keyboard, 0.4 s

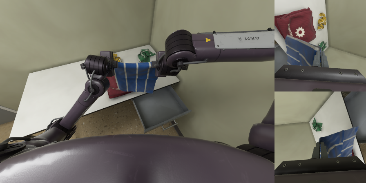R 114 354 412, 1 62 78, -1 78 -62, 2. L -138 353 416, 0 61 79, 1 -79 61, 2. Base. Head 0 57. Camera 1566, 0 84 54, 100 0 0

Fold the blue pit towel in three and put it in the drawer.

R> z2 L> x2 B -25 -50 -2.7
